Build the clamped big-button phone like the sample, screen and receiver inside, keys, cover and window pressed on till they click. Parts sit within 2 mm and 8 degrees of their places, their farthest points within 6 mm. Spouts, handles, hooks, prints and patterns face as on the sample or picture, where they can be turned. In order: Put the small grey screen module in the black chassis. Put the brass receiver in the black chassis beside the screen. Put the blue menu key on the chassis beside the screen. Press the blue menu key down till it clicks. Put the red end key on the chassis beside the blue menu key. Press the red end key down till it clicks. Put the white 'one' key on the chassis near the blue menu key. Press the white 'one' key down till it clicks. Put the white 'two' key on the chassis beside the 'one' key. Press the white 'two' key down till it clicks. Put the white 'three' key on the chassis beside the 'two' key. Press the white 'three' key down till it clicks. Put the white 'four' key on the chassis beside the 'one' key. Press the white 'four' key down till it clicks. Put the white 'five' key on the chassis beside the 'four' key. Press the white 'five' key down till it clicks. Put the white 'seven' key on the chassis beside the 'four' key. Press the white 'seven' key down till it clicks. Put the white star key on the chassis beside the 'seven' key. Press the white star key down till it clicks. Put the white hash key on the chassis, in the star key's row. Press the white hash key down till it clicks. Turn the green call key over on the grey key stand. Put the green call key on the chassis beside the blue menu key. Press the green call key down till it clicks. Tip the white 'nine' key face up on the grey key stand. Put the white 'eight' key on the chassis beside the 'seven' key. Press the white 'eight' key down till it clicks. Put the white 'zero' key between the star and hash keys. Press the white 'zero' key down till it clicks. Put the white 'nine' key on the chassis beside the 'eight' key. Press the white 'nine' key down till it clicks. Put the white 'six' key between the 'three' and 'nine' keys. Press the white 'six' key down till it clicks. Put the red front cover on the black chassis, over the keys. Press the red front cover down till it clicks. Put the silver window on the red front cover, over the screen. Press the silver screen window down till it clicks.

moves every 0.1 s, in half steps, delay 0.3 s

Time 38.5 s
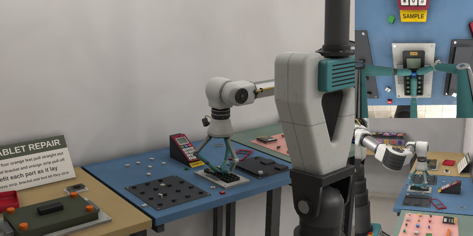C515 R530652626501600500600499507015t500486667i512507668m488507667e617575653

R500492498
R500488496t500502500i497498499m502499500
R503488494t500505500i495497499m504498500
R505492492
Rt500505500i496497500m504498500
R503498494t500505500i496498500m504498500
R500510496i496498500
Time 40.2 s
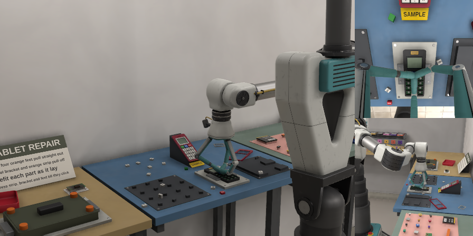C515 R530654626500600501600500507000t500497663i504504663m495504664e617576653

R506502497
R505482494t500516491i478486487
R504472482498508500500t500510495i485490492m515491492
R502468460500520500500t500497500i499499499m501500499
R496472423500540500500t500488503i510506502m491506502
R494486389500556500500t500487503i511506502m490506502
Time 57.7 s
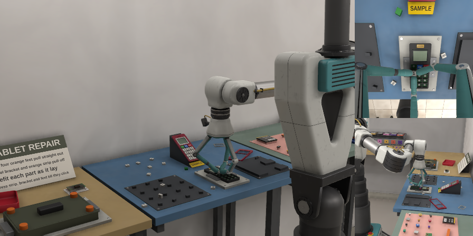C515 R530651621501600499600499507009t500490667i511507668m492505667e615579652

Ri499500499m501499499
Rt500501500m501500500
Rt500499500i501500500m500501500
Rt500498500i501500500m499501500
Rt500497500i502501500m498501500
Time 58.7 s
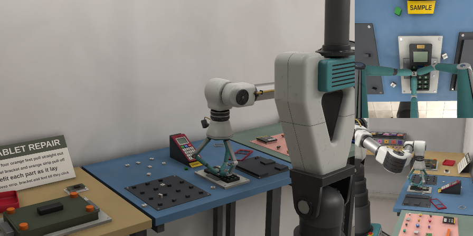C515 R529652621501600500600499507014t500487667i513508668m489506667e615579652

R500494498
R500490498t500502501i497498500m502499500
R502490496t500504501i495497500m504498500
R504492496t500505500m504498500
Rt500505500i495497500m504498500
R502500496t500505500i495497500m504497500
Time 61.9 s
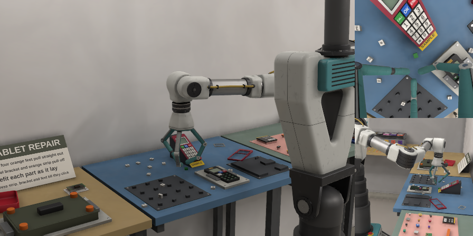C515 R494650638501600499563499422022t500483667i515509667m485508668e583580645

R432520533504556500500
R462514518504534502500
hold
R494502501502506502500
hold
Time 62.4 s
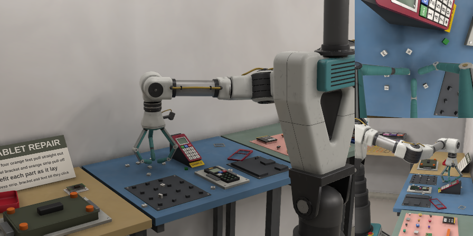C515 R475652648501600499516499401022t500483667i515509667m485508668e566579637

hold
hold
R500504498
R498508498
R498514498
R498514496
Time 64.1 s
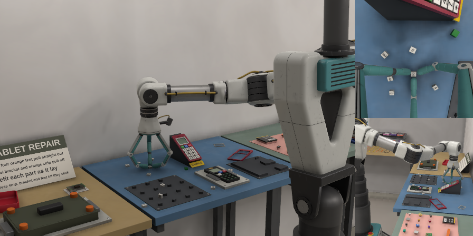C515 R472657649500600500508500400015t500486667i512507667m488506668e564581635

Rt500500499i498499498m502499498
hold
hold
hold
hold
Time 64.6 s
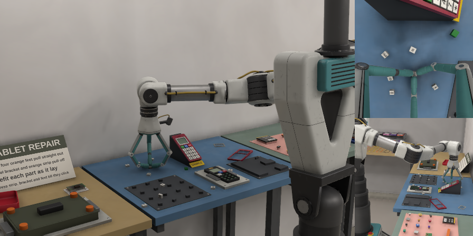C515 R472656649500600500508500400009t500492667i511507668m491506668e564581635

R500488496
R505476494500496500500
R524456486500482500500
R549444477500464500500e552480540
R587450461500436500500
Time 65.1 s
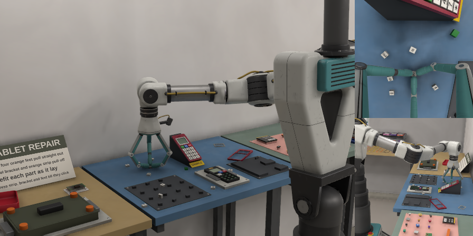C515 R472656649500600500508500400009t500490667i511506667m491505667e564581635

R619466447500414498500
R642482435500396498500
R651490430500388498500
R655496428498384498500t500501500m501499500
R657498427498384498500
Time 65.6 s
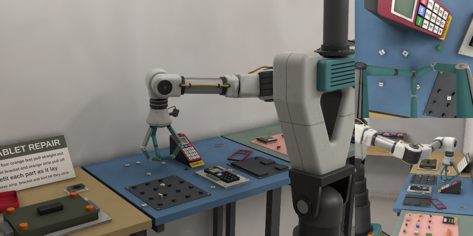C515 R483648645499600500536500407009t500490667i511506667m491505667e576579643

R655498428498384498500
R651500430498388498500
R629504440498404498500
R600510451498424498500
R564516469498452498500
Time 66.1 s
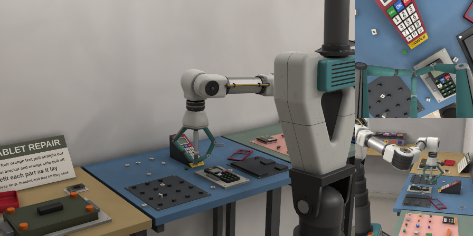C515 R513647632499600501591501459009t500490667i510506667m491505668e603579651

R532520481
R513514493500490498500
R502508496
hold
hold
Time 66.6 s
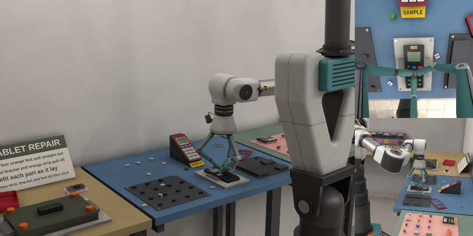C515 R532649623500600500600500506009t500490667i510506667m491505668e619578652

hold
R498502496
R498506498
R498508498
R498506498t500502499i499499500
hold
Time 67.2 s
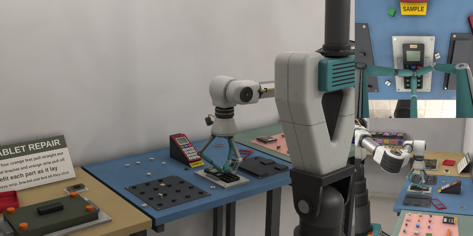C515 R533651623500600500600500508009t500490667i510506667m491505668e619578652

Rt500501499
Rm501500500
Rt500499500i500500499m499500500
Rt500498500i501501499m498501500
Rt500497501i502501500
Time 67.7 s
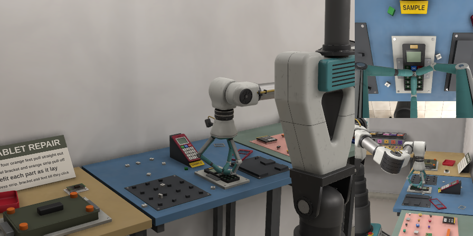C515 R533652623500600500600500508009t500490667i511506668m491505668e619579652

Rt500496500i504502500m496503500
Ri502501501m497502500
Rt500498500
hold
hold
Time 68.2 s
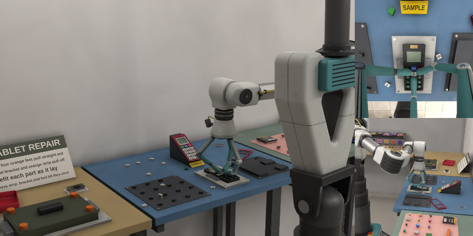C515 R533652623500600500600500508014t500487667i513507667m489506668e619579652

R500494498
R500490498t500502501i497499500m503498500
R500490496t500505501i495498500m505497500
R503492494t500505500i495498500
Rt500506500i495497500m505497500
R502500496t500506500i496497500m505497500
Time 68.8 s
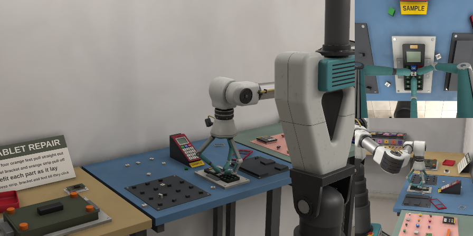C515 R533652623500600500600500508015t500486668i512507668m488507668e619579652

R500510496t500505500i496497500m505497500
R500524496t500505500i495497500m504498500
R500532498t500503498i496498498m504498498
R502536498t500506496i492495495m508495495
R502536498t500513491i483490488m517489488
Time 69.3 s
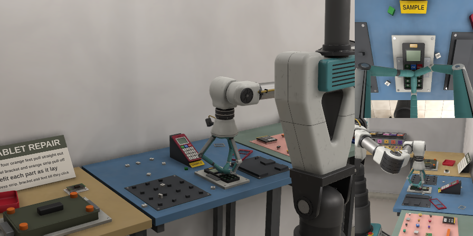C515 R533652623500600500600500508000t500494668i506503668m495503668e619579652

Rt500519487i476485482m525485482
Rt500519488i476485484m524485483
hold
Rm524485485
Rt500497505i501499504m500499504
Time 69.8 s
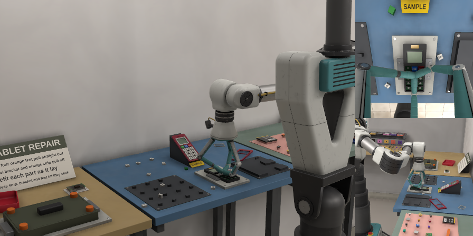C515 R532654623499600501600501508000t500498663i504504664m495504664e619580651

R506524497t500500505i498498504m502498504
R506504497
R504484498t500491504i505502503m495502503e504486504
R490474499498506498500t500483504i509504502m490504502e489482507
R466468502500516500500t500481503i509504501m490505501
R426466510500534500500t500490501
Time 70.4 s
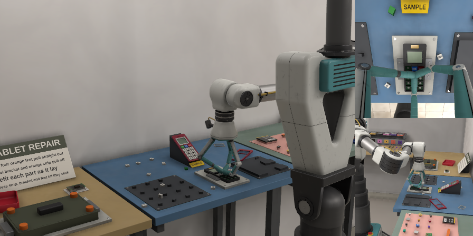C515 R532653623500600501600500508000t500497666i505504666m495504666e619580652

R393474520500552500500t500500499
R372484534500566500500t500504499
R362492545500574500500t500504499m500500499
R363494559502578500500
R368496568502580500500
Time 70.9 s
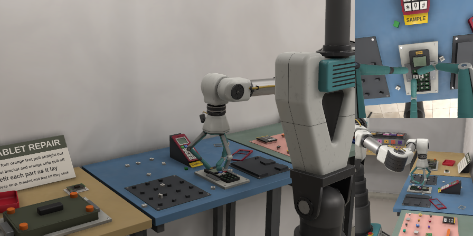C515 R524649625500600500600500493024t500479668i514508668m485509668e611578652

R376498581502580502500
R385498592502580502500
R396500603502580502500
R403500614502580502500
R414512621502578500500
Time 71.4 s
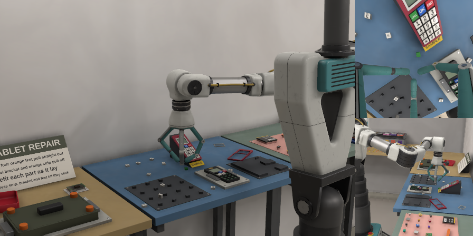C515 R497648636501600499583499444021t500483667i514508668m485508667e588579648

R426524621502572500500
R447530601504558500500
R463526576504542502500
R481516546504524502500
hold
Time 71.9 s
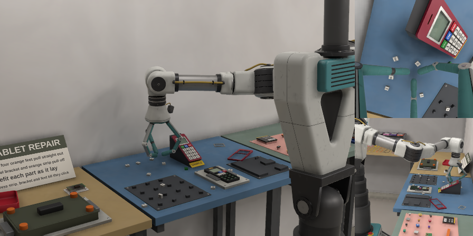C515 R478649659501600498542498409021t500483667i514508668m485509667e568576639

hold
hold
hold
hold
R500504496
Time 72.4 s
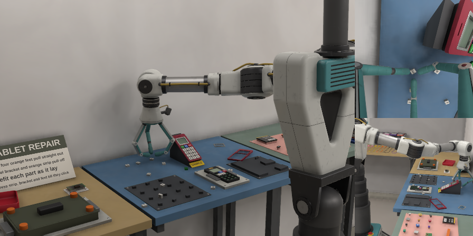C515 R473653669500600499525500403021t500483667i514508668m485509667e559575634

R500510496500498500500
R500514496
R500514496
R500512498502498500500
R500508498
hold
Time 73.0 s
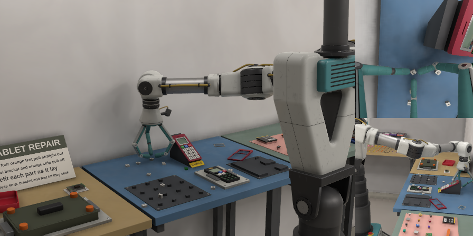C515 R473655669500600500525500403021t500483667i514508668m485509667e558576633

hold
R500498496
Rt500505500i495497500m504498500
hold
Rt500505500m504498500
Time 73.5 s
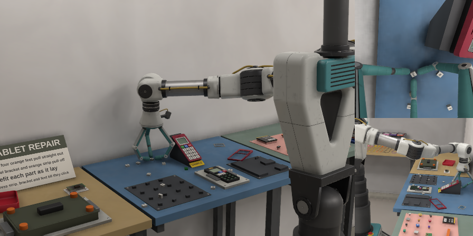C515 R473657669500600500526500403021t500483667i514508668m485509667e558576633

Rt500505500i495497500m504498500
Rt500505500m504498500
Rt500500499i499500499m501500500
Rt500500499i498499498m502499499
Rm502499498
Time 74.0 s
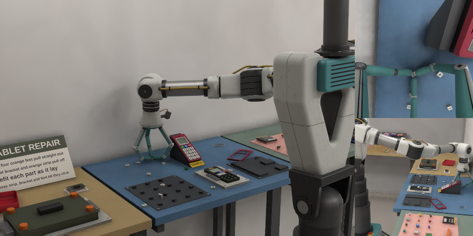C515 R473657669500600500526500403009t500490668i509505668m489506668e558577633

Rt500502500i498499499
hold
Rt500502499m502498499
hold
hold
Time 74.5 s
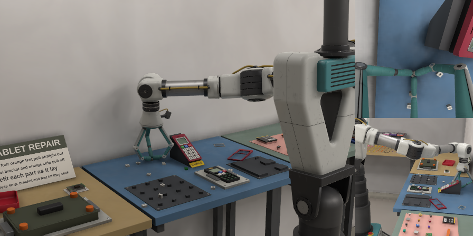C515 R473657669500600500526500403009t500490667i508505667m490507667e558576633

hold
hold
R502498496
hold
hold
hold
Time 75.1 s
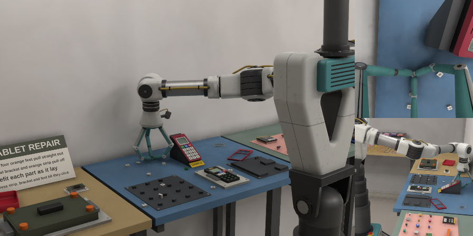C515 R473657669500600500526500403009t500490667i508505667m490507667e558576633

R500486496
R503472494e499482506
R513448487e520478522
R526432479e538480536
R544438467e561492545
R557454458
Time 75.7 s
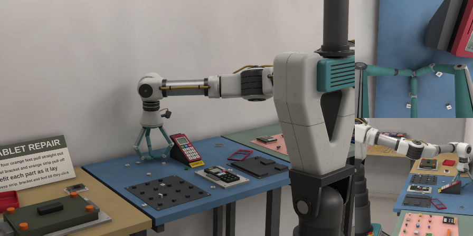C515 R473655669500600500526500403009t500490667i508505667m490507667e559576634

R566474451
R572486448498500498500
R572494448
R572496448
R572498446498510500500
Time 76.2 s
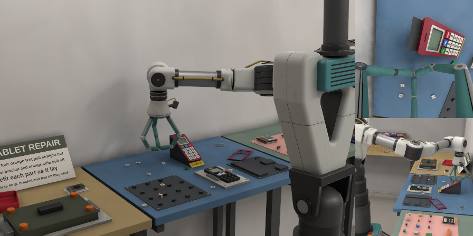C515 R482645662499600501526501403009t500490667i508505667m490507667e575576644

R572498446498524500500
R572498446498552500500
R570498447498578500500e567524509
R570496447500600498500
R570498447500614498500
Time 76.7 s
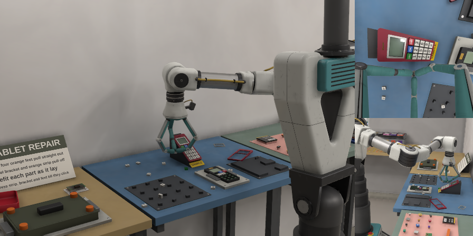C515 R495645653499600500522500402009t500490667i508505667m490507667e588579647

R572498446498622498500
R572498448498626500500e565530497
R572498448498626500500e566510503
R572498448500626500500e566506503
R570498447500626500500e564500505
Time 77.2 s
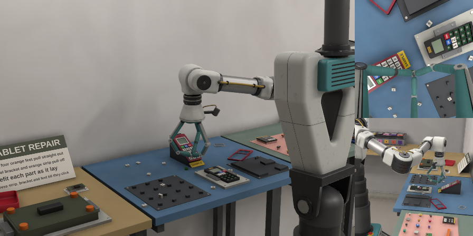C515 R511645642500600500451500413009t500490667i508505667m490507667e603586648

R570498445500626500500e564494505
R570498447498626500500e562498501
R570500447498622500500
R561512454498606500500
R548524463498586500500
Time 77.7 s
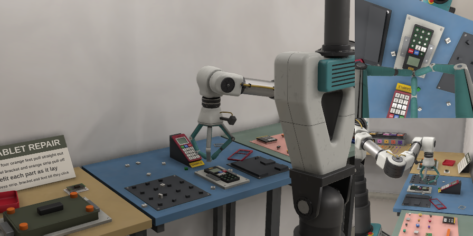C515 R524645634499600501404500471009t500490667i508505667m490507667e613587649

R531530475500556498500
R516530486498532498500
hold
R500510496
hold
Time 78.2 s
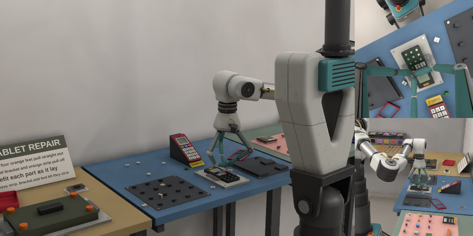C515 R535648626499600501407499538009t500490667i508505667m490507667e623590647

R500500496502500500500
hold
hold
hold
Rm501498500
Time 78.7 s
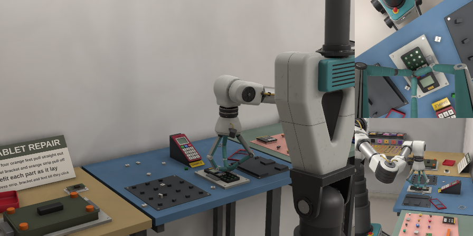C515 R536651625500600500410500543009t500490667i508505667m490507667e624592647

hold
R498498498
R498496500
hold
hold
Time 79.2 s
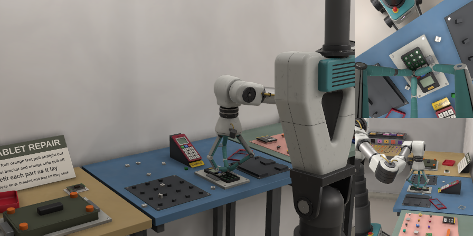C515 R536651625500600501410500543009t500490667i508505667m490507668e624592647

R498498498
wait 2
R498502496500496500500
R496506496500492500500
R496508496500490500500
R498506496
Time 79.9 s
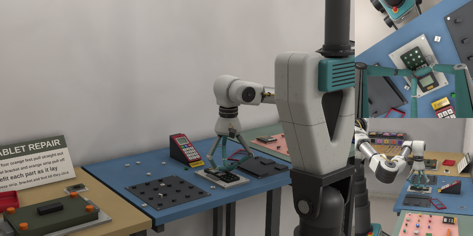C515 R536651625500600501410500543009t500490667i508505667m490507668e623592647

hold
hold
Rt500501500i500499500m500499500
Rt500499500i501500500m499500500
Rt500498500i501501500m499501500
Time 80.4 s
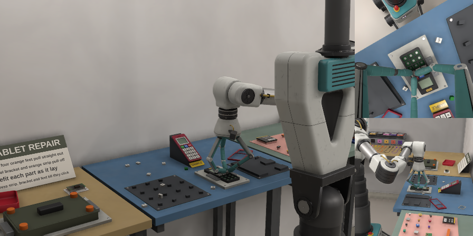C515 R535652625500600501408500539009t500490667i508505667m490507668e623592646

Rt500497500i502502500m498502500
Rt500496500i505503500m497502500
Rm498501499
Rt500498500m499500499
hold
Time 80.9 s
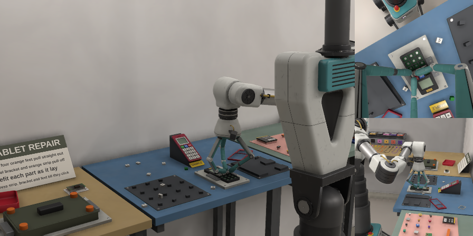C515 R536652625500600501408500539013t500487667i510506667m488508668e623592646

hold
R498494498
R500490498t500503500i498498500m502498500
R500490500t500505500i496497500m504497500
R502492502
Rt500505500i496498500m504498500
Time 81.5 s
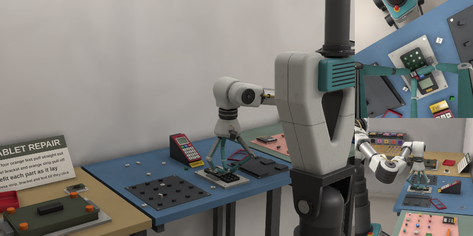C515 R536652625500600501408500539019t500485667i514508667m486508668e623592646

R502498500t500505500i496498500m504498500
R500510498t500505500i496498500m504498500
R500522498t500505500i496498500m504498500
R500532498t500504500i496498500m504498500
R500534496t500502499i497498498m503498498
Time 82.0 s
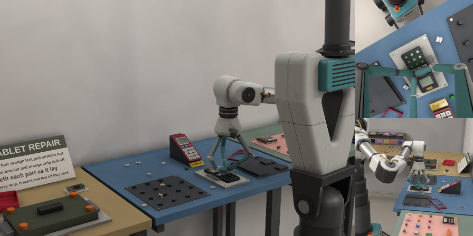C515 R536651626500600501408500539003t500493667i507504667m492504667e624592647

R500534498t500509494i488493492m512493492
Rt500516489i480488485m520488485
Rt500519488i477486484m523486484
R500526496
Rt500517490
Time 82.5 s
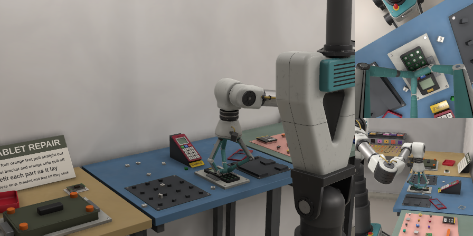C515 R536653626499600501408498539000t500497663i505503664m495503664e624593646

Rt500496506i501501505m499500505
R500522496t500499506i498499505m502499505
R502502496t500499505
R500484496t500491504i505503503m495503503
R488474497498504498500t500483504i510505502m490505502
R470466499498508498500t500482503
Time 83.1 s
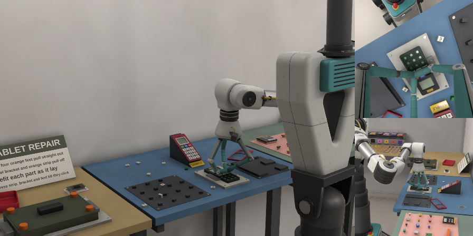C515 R535653626498600502408498539000t500497663i505503664m495503664e624593646

R435466503500514500500t500491501e437486509
R403474507500518500500t500501499e408470514
R376484513500522500500t500504499e384470509
R362490513500526500500e373478500
R354494514500528500500e369488486
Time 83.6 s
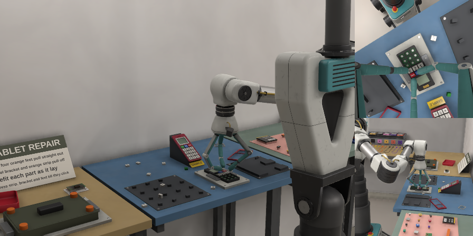C515 R530649626500600500410500543024t500479669i515508668m485508668e615591647

R352496514502528500500
R352498514502528502500
R354502514502528502500
R358512513502528502500
R368522512502526502500
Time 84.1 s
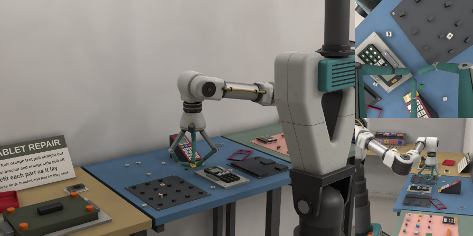C515 R502648629501600500419501558022t500482668i515508668m485508668e588587645

R392528508502522502500
R423526508502516502500
R455518503
hold
hold
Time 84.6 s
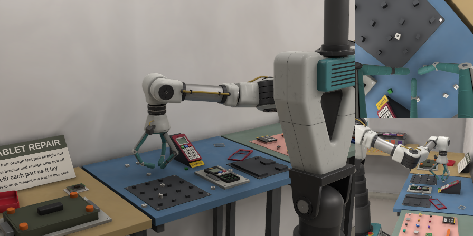C515 R478651631501600500430501571022t500482668i515508668m485508668e569586636

hold
hold
R500504500
R500510500
R500516500
R500516498
